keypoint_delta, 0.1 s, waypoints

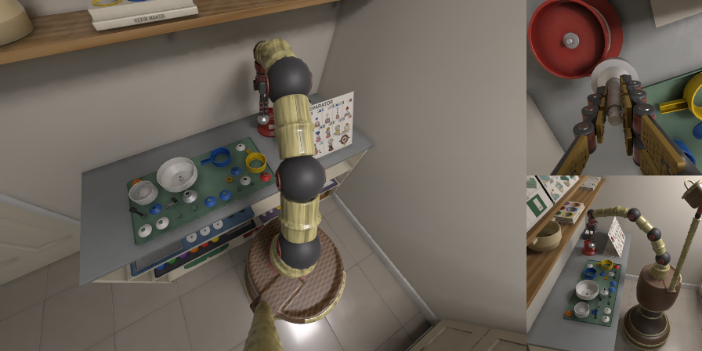R 1 625 803, 0 100 -1, 18 -1 -98, 14. Base. Camera 821, 0 85 53, 100 0 0

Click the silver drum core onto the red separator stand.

R544497564498500488501501517 B500499500
